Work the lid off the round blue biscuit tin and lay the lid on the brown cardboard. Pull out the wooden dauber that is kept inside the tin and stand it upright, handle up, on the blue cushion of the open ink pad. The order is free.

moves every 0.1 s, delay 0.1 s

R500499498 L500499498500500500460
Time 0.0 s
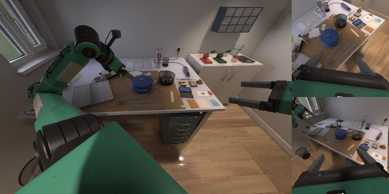C543 R585557320445543572575489565110e635598215 L473562364536576554563523426110e379576336

L496505502500499499460
L491515507499498498460
L483529513498496496474
L477541518497494494500
L477549522498492492500
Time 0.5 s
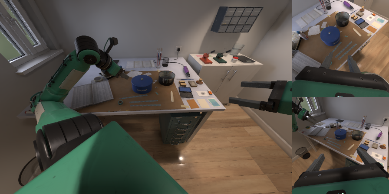C543 R585557320445543571575490565110e635598215 L467574370538575554568517429050e378594326

L480553524500490491500e498552447
L489554526502488492500e501540454
L499553529504486492500
L512546535504485493500
L523537542502484495500e513503523
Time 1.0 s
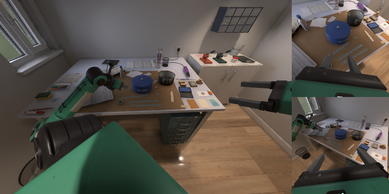C543 R585557320445543571576489565110e635598216 L464603386535568565585507447050e379614306

L529525548499486498500e517490548
L530516550497488499500e520479559
L528509550495489500500e523472562
L526503548494491501500e522461560
L522499545493492501500e518449555
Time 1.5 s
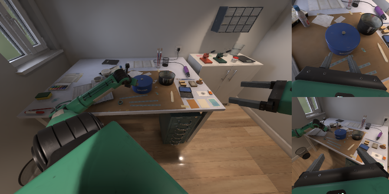C543 R584557320445543571576490565110e635598215 L479614412521572566594503466050e390603335

L515498540493493501500e519459543
L511498535494494500500
L512498537493495500500
L516498543491494501500
L516497539492495501500
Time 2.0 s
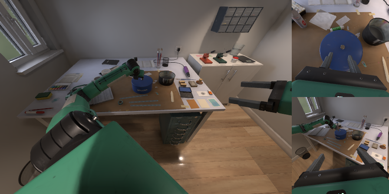C543 R584557319445543571576489565110e635598215 L489615437512583555597500478050e408597353

L513497529494496501500
L505496516497498500500
L501496506499499500500
hold
hold
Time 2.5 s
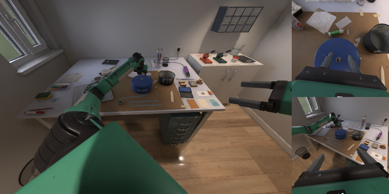C543 R584557319445543572576489565110e635598215 L492614443510585551598500480050e420598358

hold
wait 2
L499497498
L499496497
L499497498
hold
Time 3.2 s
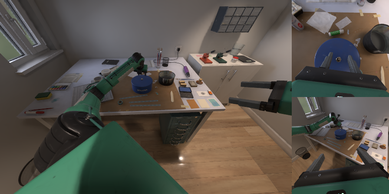C543 R584557319445543571575490565110e635598215 L492614443510585551598500480050e419598358

hold
L499506496
L499513493
L499516494
L499516495
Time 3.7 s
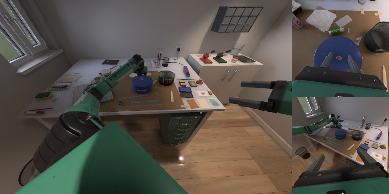C543 R584557319445543571575489565110e635598215 L491620441510585551598500480050e417599356

L500513497
L500511497e502508497
L500505498
hold
hold
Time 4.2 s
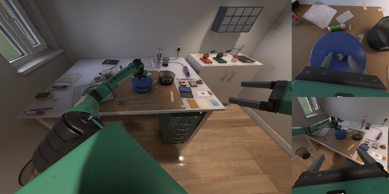C543 R584557319445543571576490565110e635598215 L491624441510585551598500480050e417601355

hold
hold
hold
L500499499
L501499499
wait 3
L500498499501500500460
L500498499501500500460
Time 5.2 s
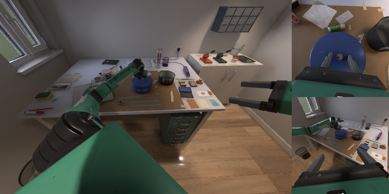C543 R584557319445543571576490565110e635598215 L491624441510585551598500480043e417602355

L500499498500500500460
L500499498500500499478
hold
hold
L500496498
L500490498
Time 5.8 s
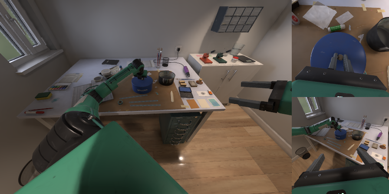C543 R584557319445543571576490565110e635598215 L491624441511585552598500480020e416602355

L500481499
L500475499
L493473500500499500500
L480477504500497500500
L465484509500494500500
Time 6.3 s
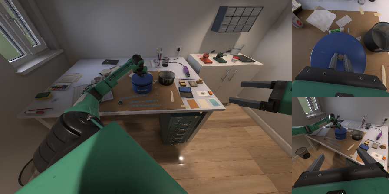C543 R584557319445543571576490565110e635598215 L487613442510585552598500482020e415597357

L455493512500493500500
L450497514501492500500e479491492
L448499514500492500500
L449499514500492500500
L448498514500491501500
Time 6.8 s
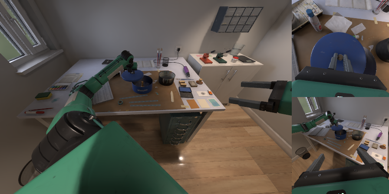C543 R584558319445543571575489565110e635598215 L461612450502585552600499497020e403590352

L451503513501491501500
L455512512501492500500
L465524509500494500500e493505493
L479534505
L492540501
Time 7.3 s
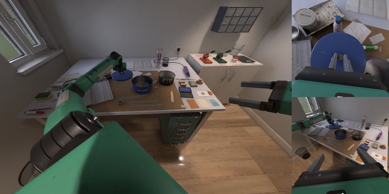C543 R585557319445543571575489565110e635598215 L441620456496585552600499509020e397589348

L498540499
L500537498
L500528499
L500520498
L500511498
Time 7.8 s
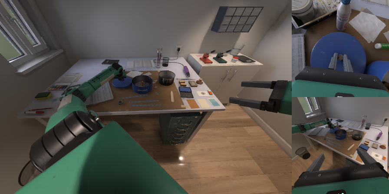C543 R585557319445543571575490565110e635598215 L440640457496585552600500509020e398595346

L500506498
hold
hold
hold
L500499499
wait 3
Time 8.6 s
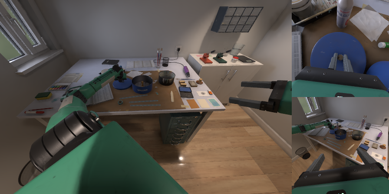C543 R585557319445543571576490565110e635598215 L440642457496585552600500509020e398596346

L500498499
hold
hold
hold
L500498498500500500530
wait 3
L500497499
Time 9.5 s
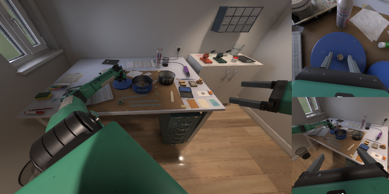C543 R585557319445543571576489565110e635598215 L440642457496585552600500509050e398596346

L500488499
L500477498
L503464497
L508457496
L519459493500503500500
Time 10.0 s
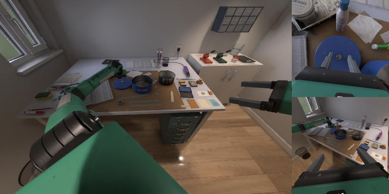C543 R585557319445543571576489565110e635598215 L442628456496585552600500509050e397590348

L531465490501505500500
L541479487501507500500
L546491486501508500500
L548497485500508500500
L548500485500507500500e523518507
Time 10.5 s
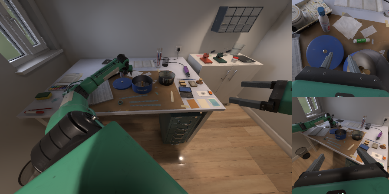C543 R584557319445543571576490565110e635598215 L463619450502585553600500496050e403592352

L548500485501507500500e525518507
L548501485501508499500e525516507
L546502485501508499500
L540504487500507500500
L527507491500505500500
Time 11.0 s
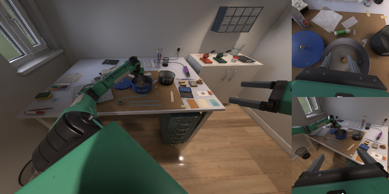C543 R584557319445543571576490565110e635598215 L488620442509584553598500482050e415600355

L515509495
L505506497
L501501498
hold
hold
L500508498
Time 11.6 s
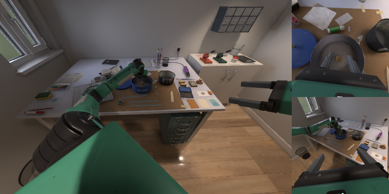C543 R584557319445543571576489565110e635598215 L492623441511584553598500480050e417601355

L499516498
L499519499
L500518499
L500516499
L499512499
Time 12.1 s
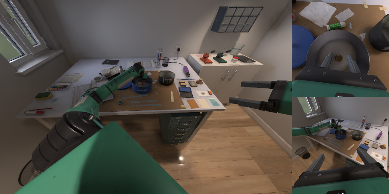C543 R584557319445543571576490565110e635598215 L492632441511584553598500480050e416604353

L500506499
hold
hold
hold
L499498499500500500471
hold
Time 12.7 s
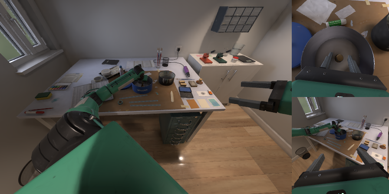C543 R584557319445543571576490565110e635598215 L492635441511584553598500480050e416605353

hold
hold
hold
hold
L500492498
L500481498
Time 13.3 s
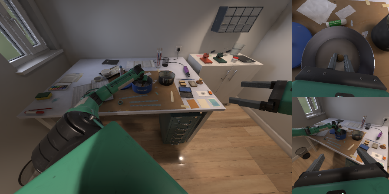C543 R584557319445543571576490565110e635598215 L492634441511584553598500481023e416604353

L500467499e505493507
L501456499e507491509
L507453497
L517456495500501500500
L531466494500502500500
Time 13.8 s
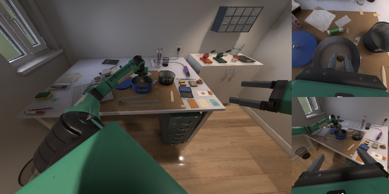C543 R584557319445543571576489565110e635598215 L495613441511584553598499480023e420599358

L544480493500503500500
L551493491500504500500
L554499490501505500500
L552505491501505500500
L550511492500504500500
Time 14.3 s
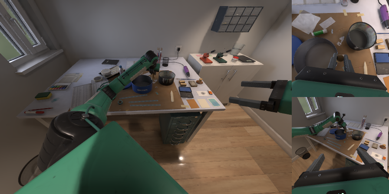C543 R584557319445543571576490565110e635598215 L524610436515584552596500472023e441600363

L551516491500504500500
L549519491501504500500e540510497
L548520492501504500500e540510495
L549519493500504500500
L549516494500504499500
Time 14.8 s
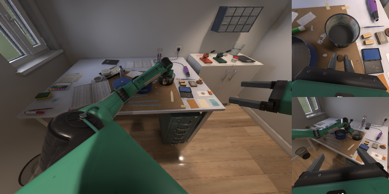C543 R584557319445543571576489565110e635598215 L549620433518584551594500466023e462604362

L548513494501504500500
L547509496501504500500
L546506497500504499500
L546504497500504499500
L546503498501503500500
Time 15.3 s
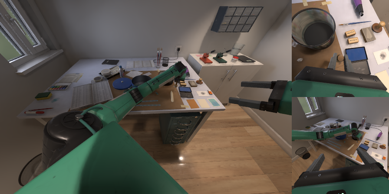C543 R584557319445543571576490565110e635598215 L575626431523584549591500459023e484601359

L542504499501503500500
L535505499500503500500
L526506499
L519507499
L511506499
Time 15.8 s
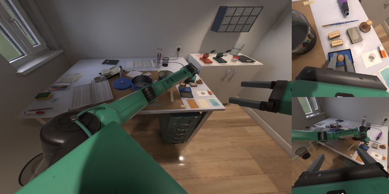C543 R584557319445543572576490565110e634598215 L593630430524584548590500455023e501594354

L504502499
hold
hold
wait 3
L498499499
hold
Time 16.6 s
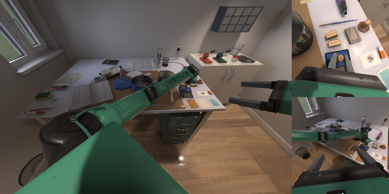C543 R584557319445543571576490565110e635598215 L594631430524584548590500455023e502594354

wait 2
L499499500
L499501500
L499503499
L499503498
L499503499
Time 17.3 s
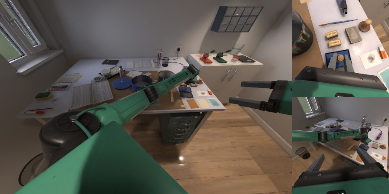C543 R584557319445543571576490565110e635598215 L594633431524584548590500455023e502594354

L499503499
L499503499
L499499499
hold
hold
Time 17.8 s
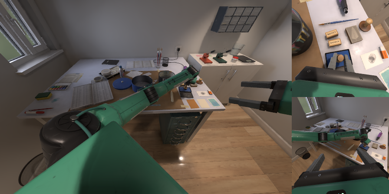C543 R584557319445543571576489565110e635598215 L594633431524584549590500455023e502594354

hold
hold
hold
L499499499500500500533
hold
hold
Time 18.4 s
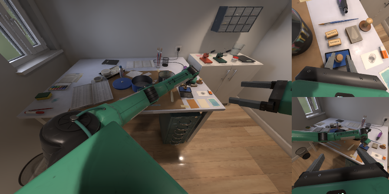C543 R584557319445543571576490565110e635598215 L594634431524584548590500455056e502594354

L499498499
L499494498
L498484496
L496473492
L492464486
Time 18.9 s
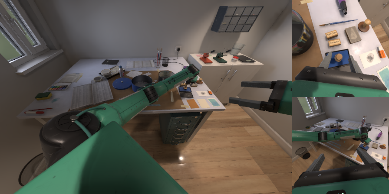C543 R584557319445543571576490565110e634598215 L593625428524584549589500455056e501594355

L489461481
L488463476
L488469476
L491478481
L494486488
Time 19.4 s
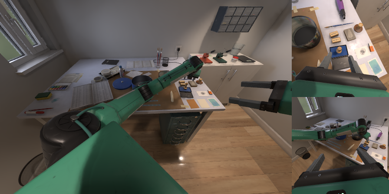C543 R584557319445543571575489565110e635598215 L588610418524584549589500455056e494595358

L497494494
hold
hold
L499499499
hold
